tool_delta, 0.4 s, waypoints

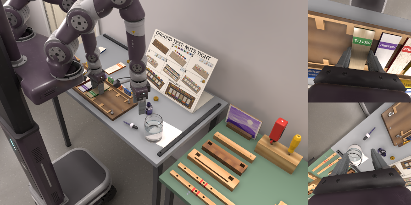R -47 825 878, 0 100 0, -35 0 94, 66. L -284 975 1161, -1 100 0, -72 -1 70, 49. Base. Camera 1828, 1 68 74, 100 -2 0

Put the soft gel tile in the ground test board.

R500500500 L499500500500500499515 B500500499
